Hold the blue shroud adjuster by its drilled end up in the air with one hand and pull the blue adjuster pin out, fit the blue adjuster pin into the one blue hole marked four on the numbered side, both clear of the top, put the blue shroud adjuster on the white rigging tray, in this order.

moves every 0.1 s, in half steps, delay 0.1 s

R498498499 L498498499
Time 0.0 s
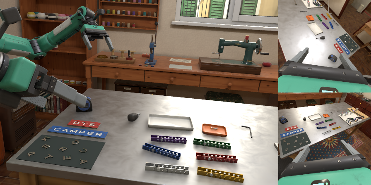C519 R465550364558558557580472447110e361557287 L457555546545565439425489434110e357570601

L505502489500498500500
L515506473502496501500
L529514452504494501500
L540520434506492502500
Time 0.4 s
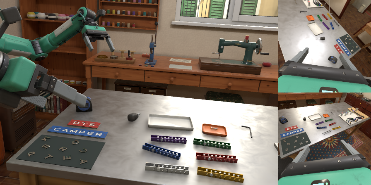C519 R465550364558558557580472447110e361557287 L460557543545566440427490433110e359570600

L549524422505490503500
L553524415505488503493
R496498499 L556526413506488502500
L554526413506488502494
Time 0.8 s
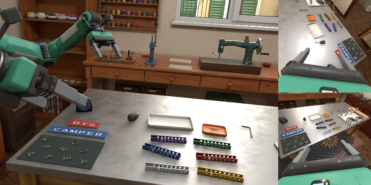C519 R465550364558558557580472447110e362557287 L471562525548570447432491427103e374575593

L554526413506488502500
L556528413506488502493e580520432
L556528413507488504500e579518428
L556528413507488504493
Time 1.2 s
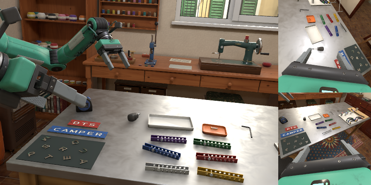C519 R465550364558558557580472447110e361556287 L483569507551573454439493421090e392579581

L556528413506488502500
L553528415506488502494
L553530415506488502500
L553532415506490502493
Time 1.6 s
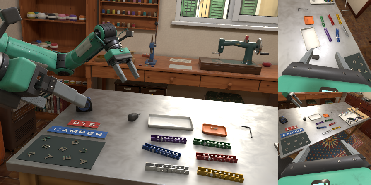C519 R465550364558558557580472447110e361557287 L496575488552577463446496416077e407580565

L553536415504490501500
L553538417504492501493
L553538417503492503500
L552542419501494502494
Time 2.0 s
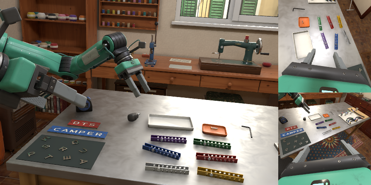C519 R465550364558558557580472447110e361557287 L508583469553579469451499413063e418580548

L552544419502496501500
L552546421502496501493
L550546420
L549548422501496498500
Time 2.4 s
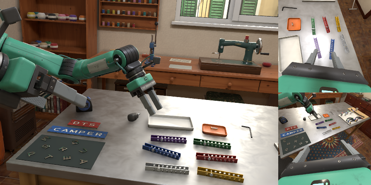C519 R465550364558558557580472447110e361557287 L520592451553580472454499411050e425578529

L546546427
L540542434500498500500
L529530452
L518522470
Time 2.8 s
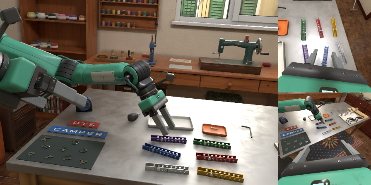C519 R465550364558558557580472447110e361557287 L530601435554580474456500410050e428575510

L512512487
L506506493
hold
hold
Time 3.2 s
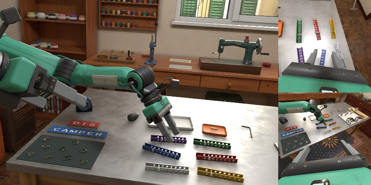C519 R465550364558558557580472447110e361557287 L532604431554580473456500410050e429573502

hold
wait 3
L495496503
L495496505
hold
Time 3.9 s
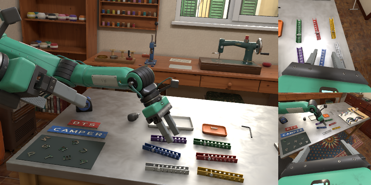C519 R465550364558558557580472447110e361557287 L532604431554580473456500410050e429573502

hold
hold
L502514501500500500492
L504534499500500500484
L507544498
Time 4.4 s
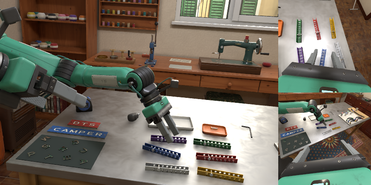C519 R465550364558558557580472447110e361557287 L532605431554580473456500410042e429573502

L509544496
L507536496
L504528499
L504522499
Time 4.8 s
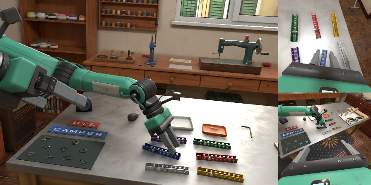C519 R465550364558558557580472447110e361557287 L534615430554580473456500410034e428575498

L502520499
L500510500
hold
hold
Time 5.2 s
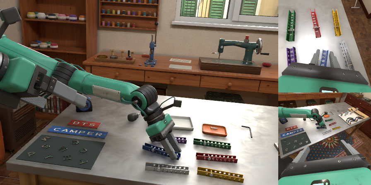C519 R465550364558558557580472447110e361557287 L536619430554580473456500410034e427575496

L498498501500500500466
L498498501
hold
hold
hold
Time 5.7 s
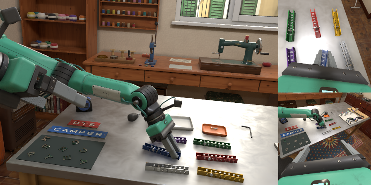C519 R465550364558558557580472447110e361557287 L536619430554580474456500410020e428575495

hold
R503502521499498502500 L496474501
R507506545501498504488 L495448503e502488501
R515512570502496507500 L491426510495500503500
R518514588504496507476 L482418520488498505500
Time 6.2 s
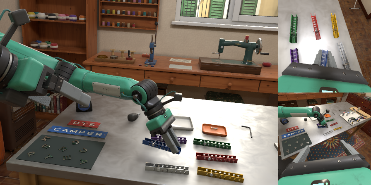C519 R466551370556559558581475447099e366560289 L535612430554580473456500410020e428574496

R523516601504496509500 L470424534481498509500
R523516607504494509487 L459438547473498516500
R523516609503494511500 L453448552469498517500
R521518609503494511487 L451454551469498517500
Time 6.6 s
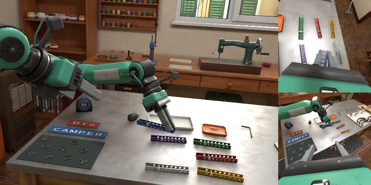C519 R472555391549561562585482450072e385569299 L529598437548579462458482411020e428575509

R522518607504494509500 L452456549468498519500
R523518607504494509487 L452456549468498519500
R523518607503494511500 L452456549468498519500
R523516609503494511488 L454456550469496517500
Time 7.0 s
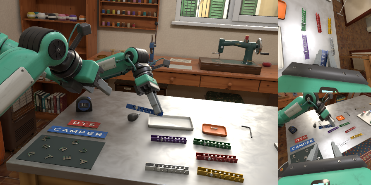C519 R477560414541563566588491454046e403574315 L519589448539574445464457417020e424582523

R523516607504494509500 L460462543474498514500
R523518607504494509487 L466468535478498513500e484520521
R523518603504496509500 L477476523485500510500
R522520599504496509496 L483486516490500506500
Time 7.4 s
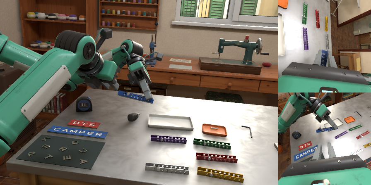C519 R483564438533564569591499458021e417576333 L511581456533566433471439426020e420587532

R521524586504496507500 L489490510493500502500
R519526571
R514522547502500501500 L496494499499500502500
R507518529 L496496499
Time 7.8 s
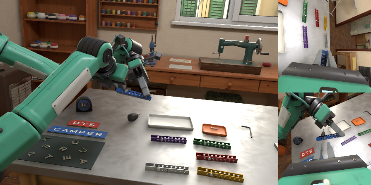C519 R488570456528564571592504460017e424578348 L510580458532564430472436428020e419588533

R503512513
R500506506500500500500
R499500502
hold
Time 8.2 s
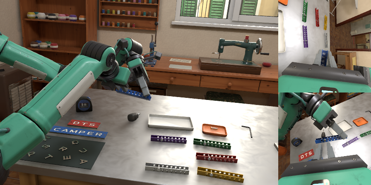C519 R489573458528564571592505460017e425579351 L510580458532564430472436428020e419588533

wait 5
R496496499 L497498497
hold
hold
hold
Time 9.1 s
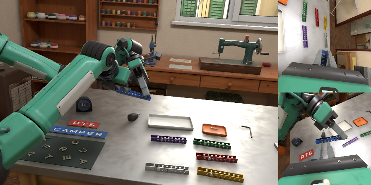C519 R489572458528564571592505460017e425579351 L510580458532564430472436428020e419588533

R503504511
R509508521500498500500
R508510525
R507510520
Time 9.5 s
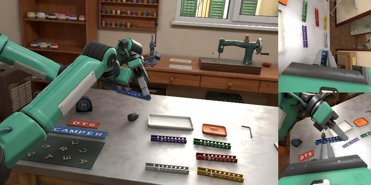C519 R490573460527564572592505461017e426579353 L510580458532564430472436428020e419588533

R504510516 L498496499
R501508511
R500504506
R499500504
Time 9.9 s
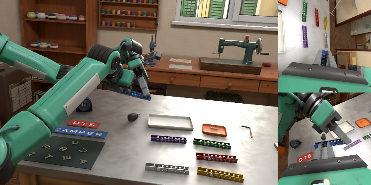C519 R491576464527564572592505461017e427580357 L510580458532564430472436428020e419588533

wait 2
R498498499
hold
R498498499500500500493
hold
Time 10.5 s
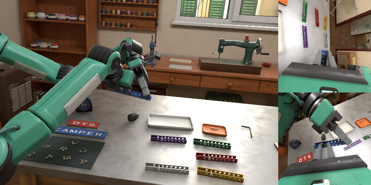C519 R491576465527564572592505461017e427580357 L510580458532564430472436428020e419588533

R498498501500500500493
R498498501500500500496
hold
R498498501500500500496
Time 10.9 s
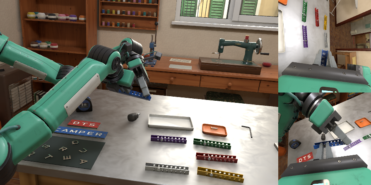C519 R492576464527564571592505461009e427579357 L510580458532564430472436428020e419588533

R496498501
R497496497
R495494495
R494490490
R493486486
R492484483
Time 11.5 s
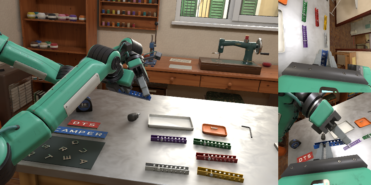C519 R491575464527564571592505461009e427579356 L510580457532564430473436428020e419588533

R491482481
R492484483
R493486486
R497488489
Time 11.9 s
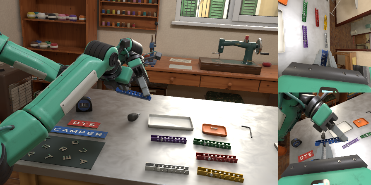C519 R490572460527564571592505461009e426578353 L510580458532564430472436428020e419588533

R501490490
R509494490
R515498490
R519500492
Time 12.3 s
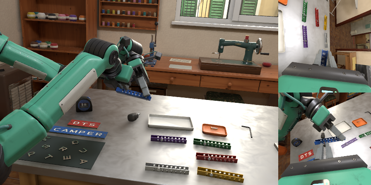C519 R491571458527564571592505461009e426577352 L510580458532564430472436428020e419588533

R518502494
R513502497
R508500500
R503500503
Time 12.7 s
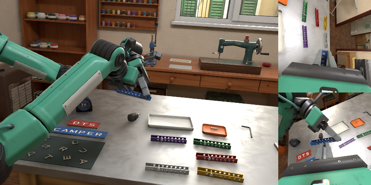C519 R495571456527564571592505461009e426577353 L510580458532564430472436428020e419588533

hold
R499500502
hold
hold
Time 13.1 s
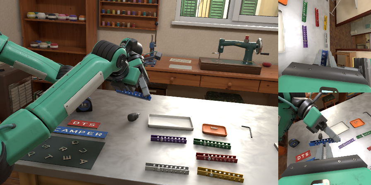C519 R496572457527564571592505461009e427577353 L510580458532564430472436428020e419588533

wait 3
R498500501
hold
R498500501
R499500502
hold
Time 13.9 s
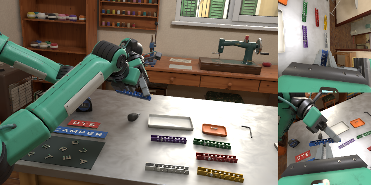C519 R496572457527564571592505461009e427577353 L510580458532564430472436428020e419588533

R498500501
R498500501
hold
R499500502
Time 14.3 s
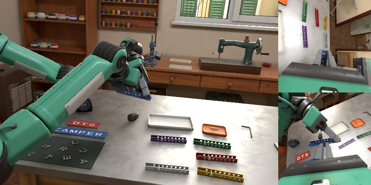C519 R496573458527564571592505461009e427577354 L510580458532564430472436428020e419588533

hold
hold
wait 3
R498500501501500498500
R498502506
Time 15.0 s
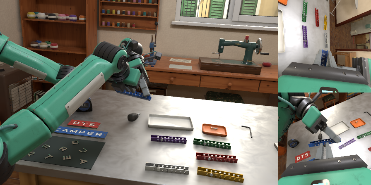C519 R496573458527564571592505461009e427577354 L510580458532564430472436428020e419588533

R500504508
R502504509
R500504508
R500504508
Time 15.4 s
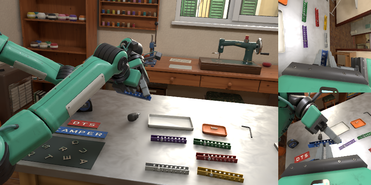C519 R497574459527564572592504461009e427578355 L510580458532564430472436428020e419588533

R500504506
R499502504
R499502504
R498502506
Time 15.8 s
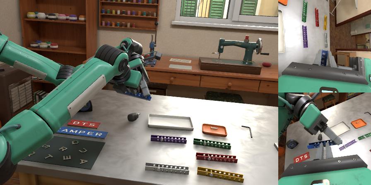C519 R497575460528564572592504461009e427578356 L510580458532564430472436428020e419588533

R500502506
R501502504
R499502504
hold
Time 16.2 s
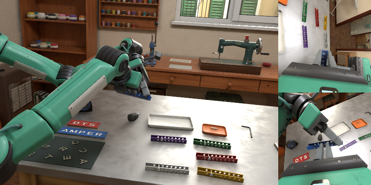C519 R498576462528564572592504461009e427578357 L510580458532564430472436428020e419588533

hold
R498498501
hold
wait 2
R498498499500500500510
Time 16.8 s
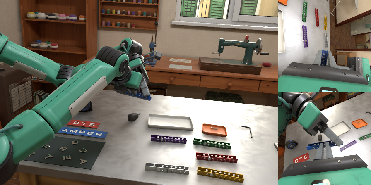C519 R498576462528564572592504461009e427578357 L510580458532564430472436428020e419588533

R498498499500500500508
hold
hold
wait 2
R491484485
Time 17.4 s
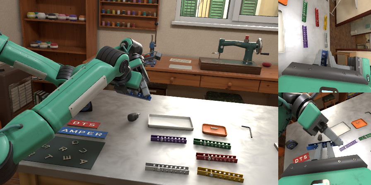C519 R498576462528564571592504461017e427578357 L510580458532564430472436428020e419588533

R484468467500500500516
R478452449
R475444440500500500540 L499498502
R474440435500500500539 L513506512507498496500
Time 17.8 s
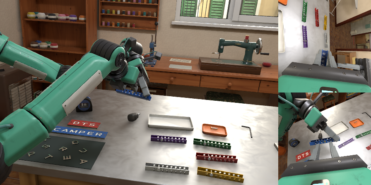C519 R495569454528564571592504460043e426576352 L510580458532564430472436428020e419588533

R475444440500498500540 L529512524514498493500
R480454451500498500538 L548520539523496490500
R484466465e496492484 L560526549528496487500
R490482483 L568530555533496486500
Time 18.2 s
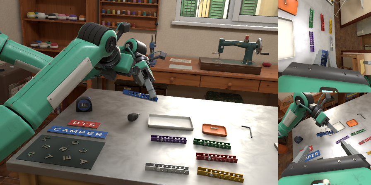C519 R490558442528564572592504461110e424572342 L518584464537571440470448420020e421585534

L570530558533494486500
R498498501 L572532558533494484500
L572536558535494484500
L568544557535494484500
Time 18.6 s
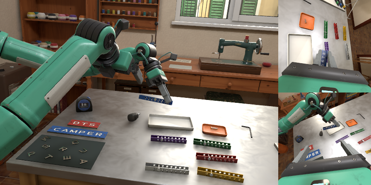C519 R490557441527564572592504461110e424572341 L534591476547578459468471410020e425576532

L562552554533496486500
L550558544526496488500
L537554532519496491500
L523544523512498493500
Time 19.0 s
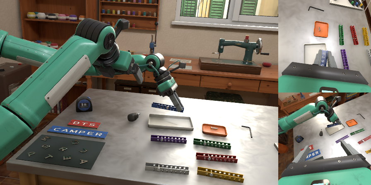C519 R490557441527564572592504461110e424572341 L547603486555581477469494405020e428571527

L513528514509498496500
L504516507
L501506502
hold
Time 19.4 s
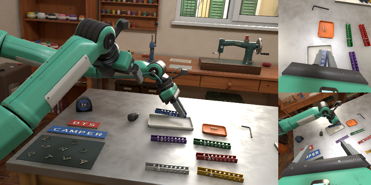C519 R490557441527564572592504461110e424572341 L550609489557580482470500404020e429570524

hold
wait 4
L493496502
hold
hold
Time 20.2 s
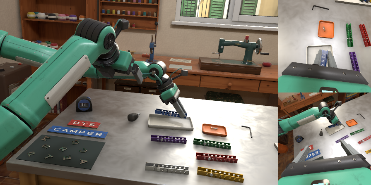C519 R490557441527564572592504461110e424572341 L550609489557580482470500404020e429570523

hold
L498514499500502500500
L498532501
R498498499 L497538503500502500500
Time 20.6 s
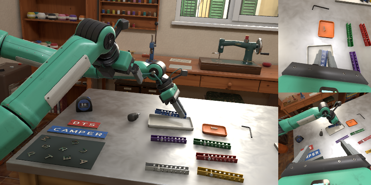C519 R490557441527564572592504461110e424572341 L550610489557580482470500405020e428571523

L497530503
L496520501
L496510501
L496502501
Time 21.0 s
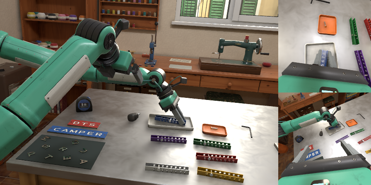C519 R490557440527564572592504461110e424572341 L550618489557580481469500405020e428573522

hold
hold
L496498501500502500513
hold
hold
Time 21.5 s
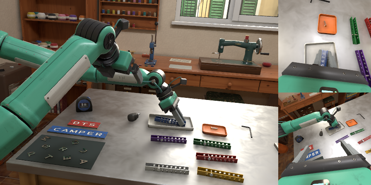C519 R490557440527564572592504461110e424572341 L550618489557580481468500405023e428573521

hold
L494484500
L489462503
L484436506501500498518e499496520
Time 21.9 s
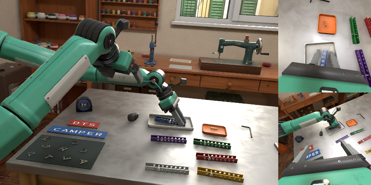C519 R490557440527564572592504461110e424572341 L550617489556580481468500405033e428573522

L478414507e499492527
L471406509500500500540
L468406510
L473420509500500500538
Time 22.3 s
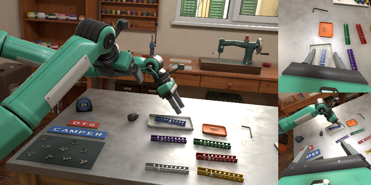C519 R490557440527564572592504461110e424572341 L546601491557580481468501405072e427572530

L478438507
L485460502
L494480500
hold
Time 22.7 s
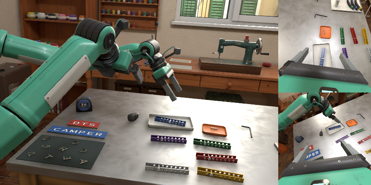C519 R490557440527564572592504461110e424572341 L542588492557580482468501405110e426569536

hold
hold
L496498501
hold
hold
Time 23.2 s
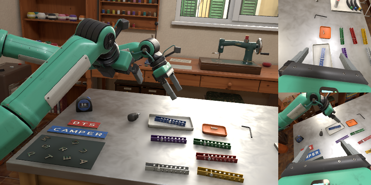C519 R490557441527564572592504461110e424572341 L542587492557580481468501405110e426568536

hold
hold
hold
hold
